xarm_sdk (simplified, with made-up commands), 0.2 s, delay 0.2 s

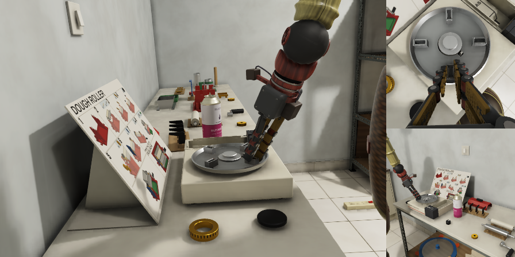R 446 126 102, 43 -16 -89, -33 -94 2, 14. Base. Camera 244 832 371, 43 -86 -27, -90 -43 -7
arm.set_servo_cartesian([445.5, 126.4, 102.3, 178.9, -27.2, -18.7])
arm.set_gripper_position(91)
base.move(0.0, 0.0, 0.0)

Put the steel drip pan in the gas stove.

arm.set_servo_cartesian([445.2, 125.9, 93.3, 179.4, -27.3, -18.9])
arm.set_gripper_position(176)
base.move(0.0, 0.2, 0.0)
